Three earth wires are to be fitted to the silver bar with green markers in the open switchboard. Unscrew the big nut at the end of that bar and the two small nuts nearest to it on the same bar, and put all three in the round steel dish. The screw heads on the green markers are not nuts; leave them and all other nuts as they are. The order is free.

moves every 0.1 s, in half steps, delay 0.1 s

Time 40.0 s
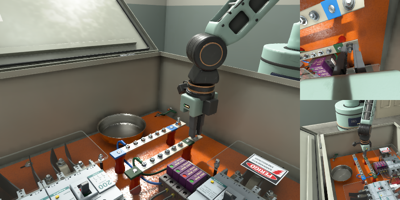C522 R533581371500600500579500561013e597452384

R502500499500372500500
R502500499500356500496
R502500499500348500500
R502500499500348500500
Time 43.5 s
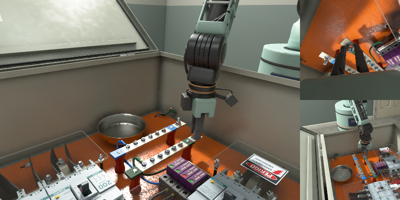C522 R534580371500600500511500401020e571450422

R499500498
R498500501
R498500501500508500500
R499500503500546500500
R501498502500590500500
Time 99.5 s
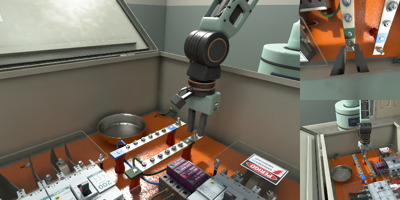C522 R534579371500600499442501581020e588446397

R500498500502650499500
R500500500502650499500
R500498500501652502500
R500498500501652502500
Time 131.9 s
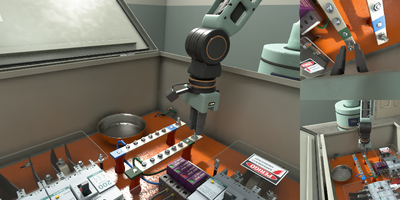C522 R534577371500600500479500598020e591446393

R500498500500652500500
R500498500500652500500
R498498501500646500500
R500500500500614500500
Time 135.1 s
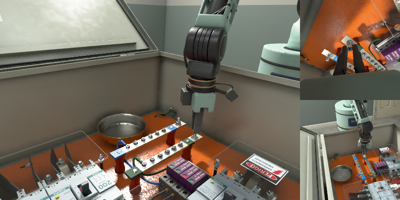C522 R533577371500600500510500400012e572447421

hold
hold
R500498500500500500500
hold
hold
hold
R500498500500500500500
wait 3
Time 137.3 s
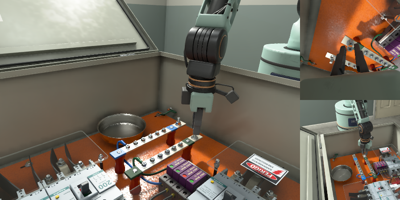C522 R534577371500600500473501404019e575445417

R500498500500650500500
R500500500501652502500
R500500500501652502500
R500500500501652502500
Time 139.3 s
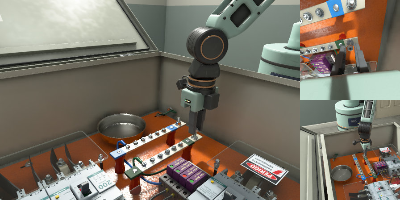C522 R533577371500600500579500561019e599450384

R500500500500428500500e486492515
R500500500500384500500
R500500500500362500495
R500500500500352500504
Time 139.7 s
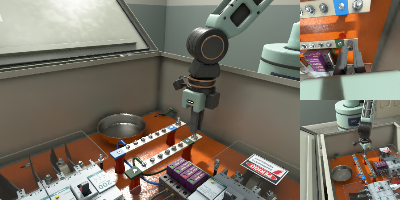C522 R533577371500600500552500585012e596448387

R500500500500350500500
R500500500500348500500
R500500500500348500500
R500500500500348500500
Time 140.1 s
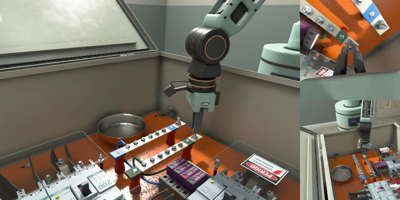C522 R533577371500600500474500596012e590445395

R500500500500348500500
R500500500499348498500
R500498500499348498500
R500498500499350498500e467498546
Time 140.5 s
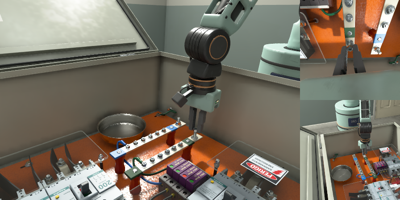C522 R533577371500600500411500546012e584444403

R500498500500350500500
R500498500498350501500
R500498500498348501500
R500496500500348500500
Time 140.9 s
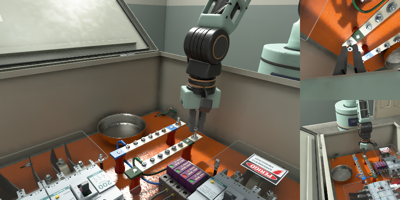C522 R533577371500600500406500467012e579444410

R500496500500348500500
R500496500500350500500
R500496500500350500500
R500496500500372500500
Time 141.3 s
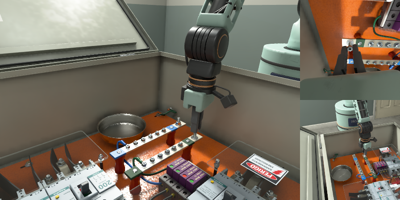C522 R533577371500600500460500408012e574445418

R500498500500408500500
R500498500500448500500
hold
hold
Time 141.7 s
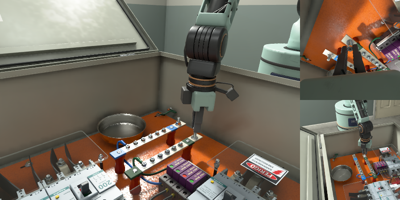C522 R533576371500600500509500400012e572447422

hold
hold
R496490501500506500500
R491480503500516500500
R477472506500536500500
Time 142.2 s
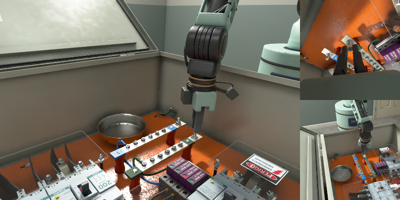C522 R533576371500600501509501400012e572446422

R461470510500556500500
R443472514500572500500
R428474517500580500500
R413478523500586500500
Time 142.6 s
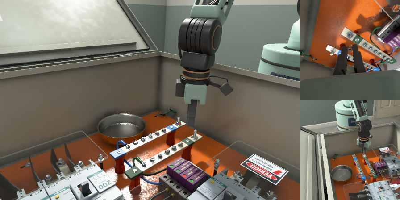C522 R527571372500600501480501402012e572446422

R401484527500588500500
R391490528498588501500
R387498528499588503500
R385506528501588502500
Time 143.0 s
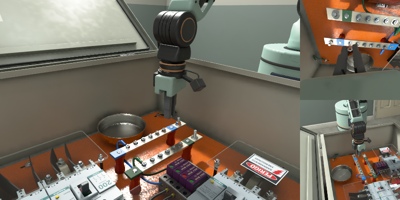C522 R512569376501600500438500422012e569452422

R389512527501588502500
R394520525500586500500
R401528527500586500500
R413538523500586500500
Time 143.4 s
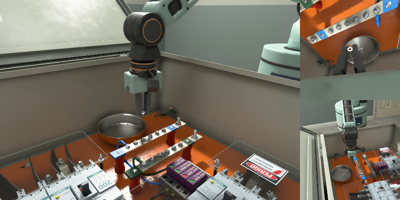C522 R494571380500600500409500459012e565468421

R426544518501586502500
R447546513501578502500
R465544508501568502500
R480536505499550503500
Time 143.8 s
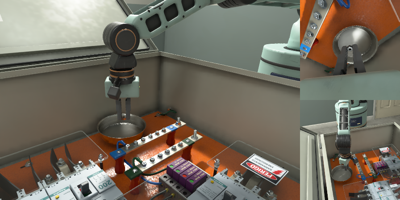C522 R483578383501600500400501504012e564489420

R491528503499536503500
hold
R498506501500510500500
hold
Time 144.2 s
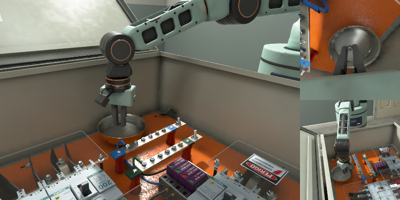C522 R481582384500600500403500523012e564495420

hold
hold
hold
hold
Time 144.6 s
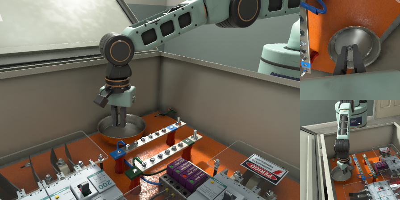C522 R481582383500600500403500524012e564497420

R501508502
R501518502
R503532501
R503538501
R504534501
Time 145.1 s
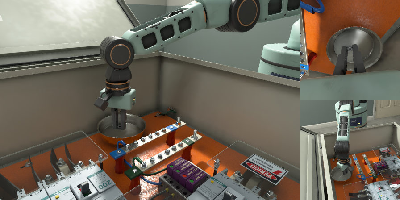C522 R481586384500600500403500524012e565502420

hold
hold
R500502500
hold
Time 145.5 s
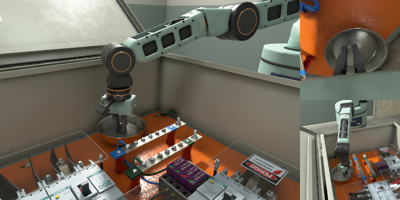C522 R481589384500600500403500524012e565506420

hold
hold
hold
R504500501
R512500504
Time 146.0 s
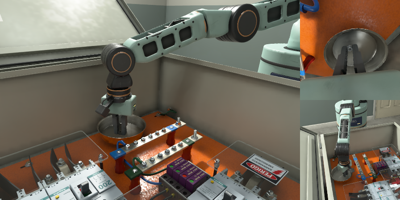C522 R481589384500600500403500524012e566506420

R519502506
R527504510
R526510508
R519514506
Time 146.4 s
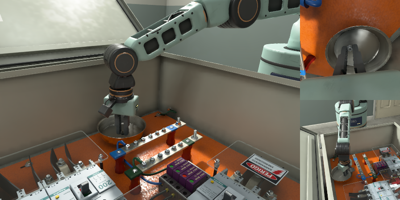C522 R484590384500600500403500524012e564492420

R512512504
R505510502
R503506501
R500504500498500501510
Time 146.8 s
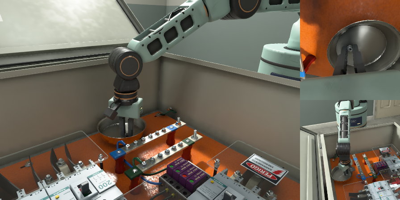C522 R486592385500600500403500524012e564491420

R500500500498500501506
hold
hold
R500498500
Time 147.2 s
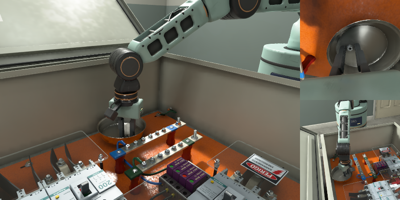C522 R486592385500600499403500524018e563490420

hold
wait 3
R502482499
R505462496500502500500
R515432488500514500500
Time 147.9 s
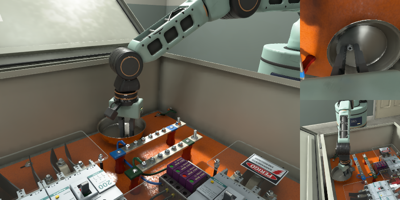C522 R486592385500600499403500524018e563490420

R528412477502528499500
R545404460502546499500
R563408445500560500497
R581424429500570500500
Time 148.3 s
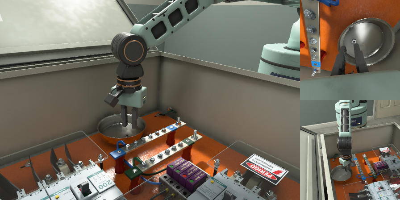C522 R490578381500600500408500539018e566471417

R593444420500574500500
R599466414500578500500
R599488414500580500500
R589506423499576498500
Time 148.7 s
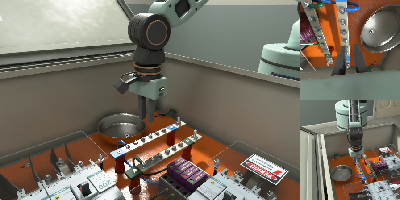C522 R504570369499600500430500572015e575458407

R575520437499572498500
R554528455499560498500
R535530468500550500500
R521530482500532500500
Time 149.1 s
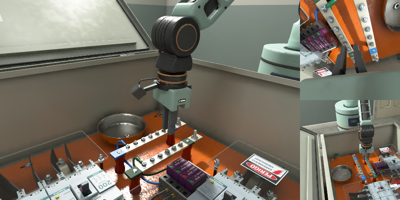C522 R516573359500600500462500592015e581457399

R511526490500518500500
R505518496
R502508499
hold
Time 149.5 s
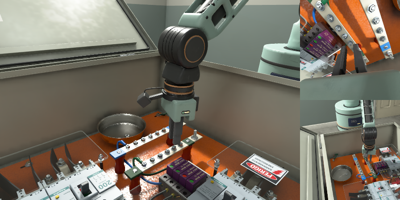C522 R518577357500600500472500596015e582459397

hold
R501504502
R501508502
R501516502
R500520500
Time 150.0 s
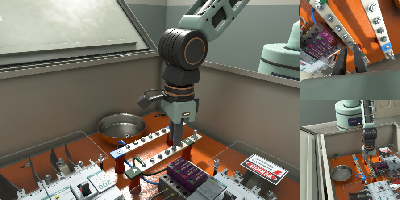C522 R518578357500600500472500596015e582460397

R500520500
R500518500
R500512500
R500508500
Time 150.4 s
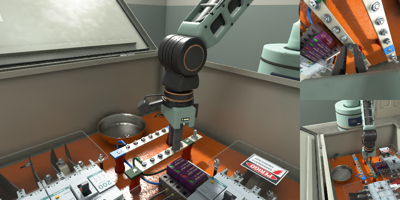C522 R518581357500600500472500596015e581462397

hold
hold
R500500500
hold
hold
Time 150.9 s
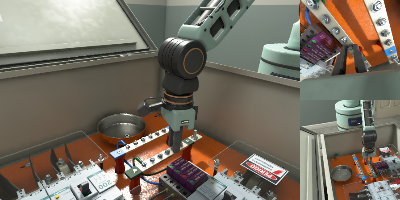C522 R518582357500600500472500596015e581463396

R501500502500496500485
R503500501500488500500
R503500501500476500500
R500498500500462500500
R500498500500440500500
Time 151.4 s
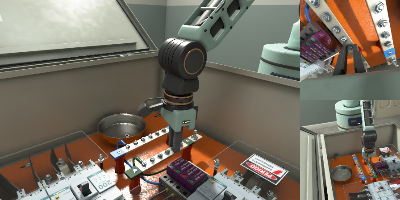C522 R518582357500600500463500593010e580463397

R500498500500422500500
R500498500500410500500
R500498500500408500500
R500498500500424500500
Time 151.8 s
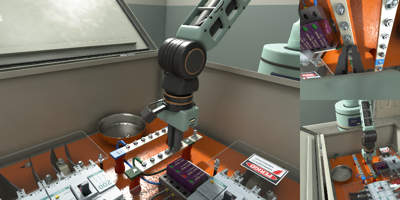C522 R518582357500600500427500568009e578463400

R500498500500446500500
R500498500500470500500
hold
hold
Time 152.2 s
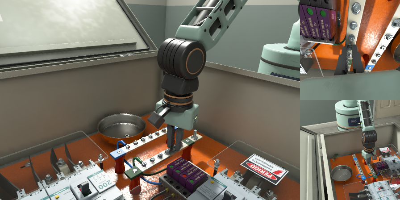C522 R518582357500600500413500549009e577463402

hold
hold
R500498500500500500510
R500498500500500500506
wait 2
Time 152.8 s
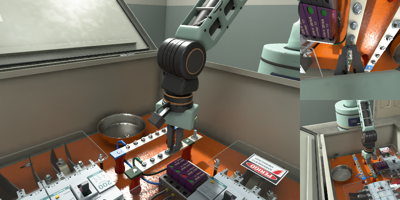C522 R518582357500600500412500548019e577463402

hold
hold
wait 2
R502498499500532500500
R502496499500562500500
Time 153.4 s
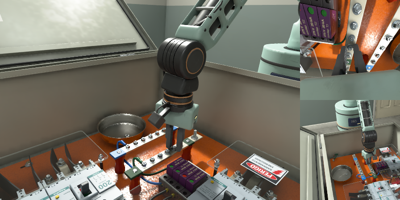C522 R518582357500600500412500548015e577463402

R502494499500588500500
R500492500501598502500
R498492501501602502500e525496470
R500492500501602502500e523498470
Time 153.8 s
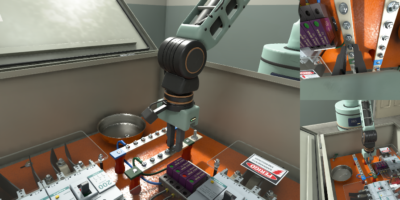C522 R518581357500600500442500581015e580462398

R500494500500604500500e524500472
R500494500500604500500
R501496502500604500500
R500496500500602500500
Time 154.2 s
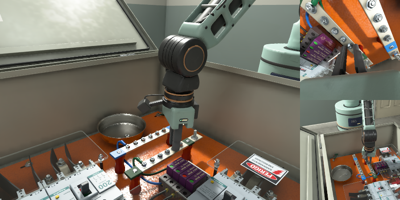C522 R518580357500600500494500600015e583462394

R501498502500602500500
R500498500500602500500
R500500500500602500500
R500500500500602500500
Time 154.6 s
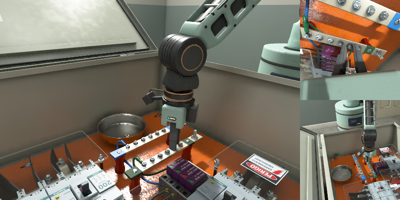C522 R518580357500600500548500588015e586463390

R501500502500602500500
R502498499500602500500
R502498499501604502500
R500500500501604502500
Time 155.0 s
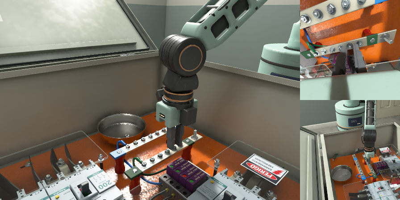C522 R518580357500600500587500549015e589465387

R500502500500604500500
R501504502500602500500
R500504500500602500500
R500504500500598500500
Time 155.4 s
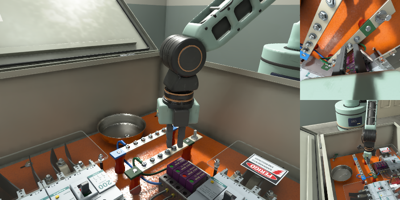C522 R518581357500600500600500495015e591467384

R500506500500580500500
R500506500500556500492
hold
R500502500500504500500
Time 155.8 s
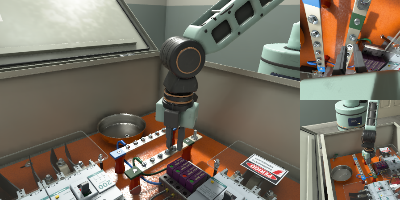C522 R518582357500600500589500455015e592469383

R500500500500458500500
R500500500500414500500
R502498499500382500500
R502498499500366500500
